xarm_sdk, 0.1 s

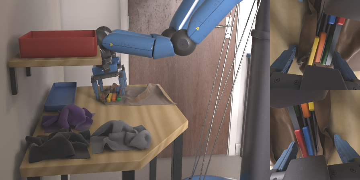R 542 -77 26, -16 11 -98, 98 -12 -17, 94. L 563 40 26, -19 -7 -98, -98 13 18, 94. Base. Camera 638 1354 402, -13 -96 -27, -99 13 0
right.set_servo_cartesian([541.9, -76.9, 26.2, -169.9, -5.0, 82.0])
right.set_gripper_position(850)
left.set_servo_cartesian([562.6, 39.7, 26.4, 169.8, -5.1, -96.4])
left.set_gripper_position(847)
base.move(0.0, 0.0, 0.0)

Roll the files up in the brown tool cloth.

right.set_servo_cartesian([535.1, -76.9, 22.0, -174.9, -5.0, 82.4])
left.set_servo_cartesian([554.7, 39.7, 23.1, 174.8, -5.2, -96.8])
